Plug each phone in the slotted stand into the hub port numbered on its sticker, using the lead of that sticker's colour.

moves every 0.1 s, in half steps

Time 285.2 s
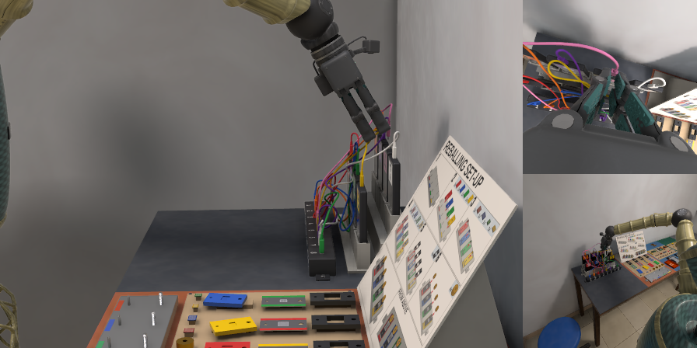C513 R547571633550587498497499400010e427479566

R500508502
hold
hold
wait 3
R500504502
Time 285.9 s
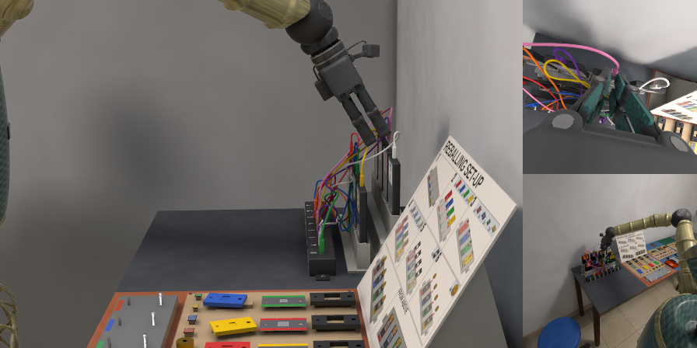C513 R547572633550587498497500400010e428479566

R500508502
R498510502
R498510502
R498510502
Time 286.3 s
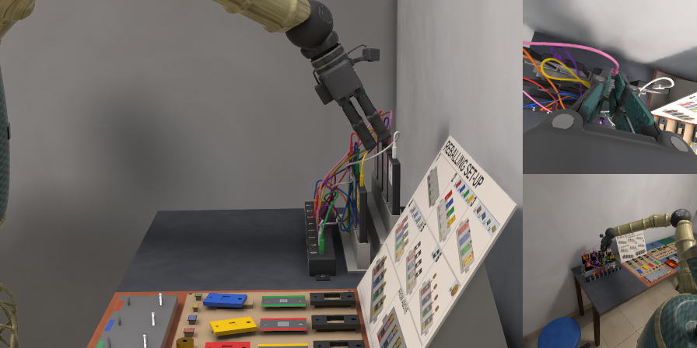C513 R547574633550587498497500400010e428480566

R500514500
R500518500
R500524500
R500532500
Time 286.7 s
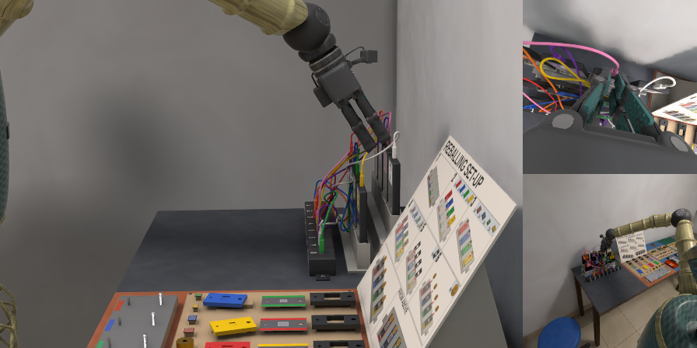C513 R547574633552585498497500400010e428479567

R500538500
R502538500
hold
R500514502e507514496
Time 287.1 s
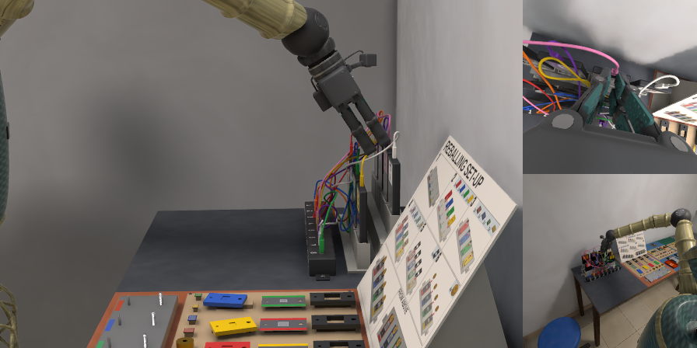C513 R547576633553585498497500400010e429479567

R502504502e505512495
R504502501
hold
hold
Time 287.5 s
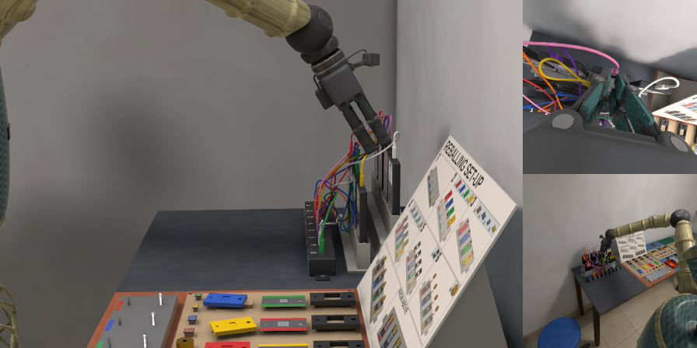C513 R547576633550586498497500400010e429481566

R500498502500500500500
hold
hold
hold
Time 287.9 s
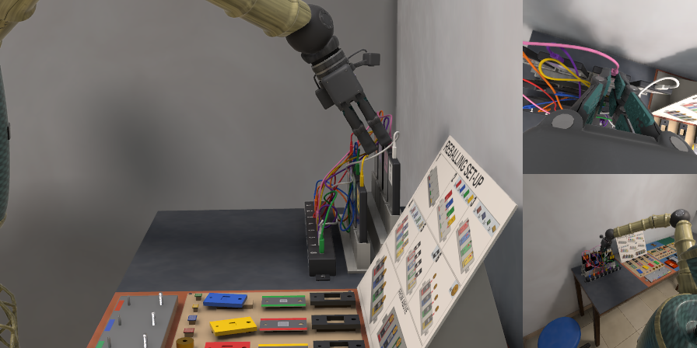C513 R547576633550586498497500400010e429480566

R498500500500500500511
hold
hold
hold
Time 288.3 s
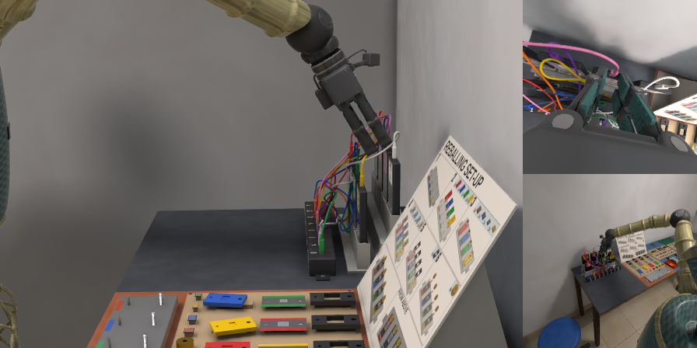C513 R547576633550587498497500400021e429480566

hold
hold
R490488502500500502500
R478478504499498504500
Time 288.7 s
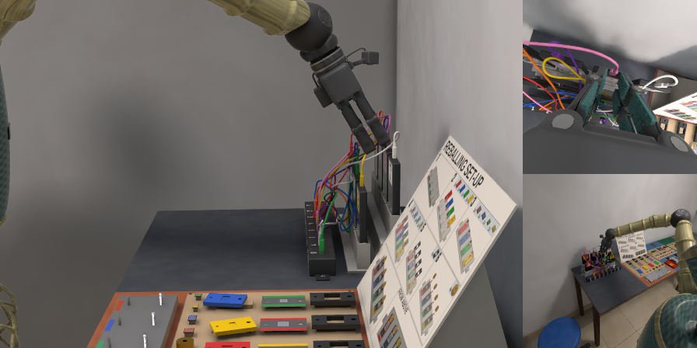C513 R546574633549587498497500400021e428480566

R451468510499500506500
R426464517e459476478
R410478527501500494500e452476473
R404502530500500482500e452474477
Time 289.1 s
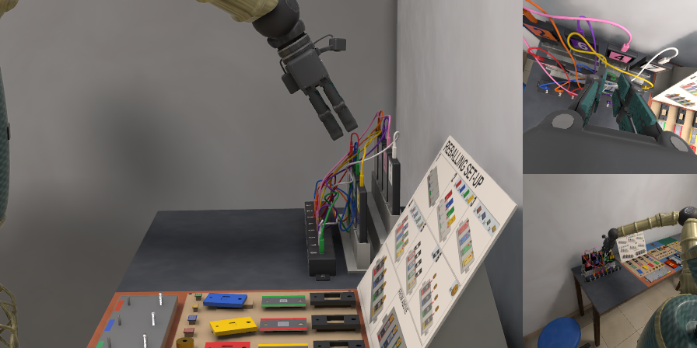C513 R530569637551586498497500400021e420475562

R405520534499500476500e460476484
R405528536499500476500e471486486
R405532534499500478500e485500485
R407534533499500478500e497512484
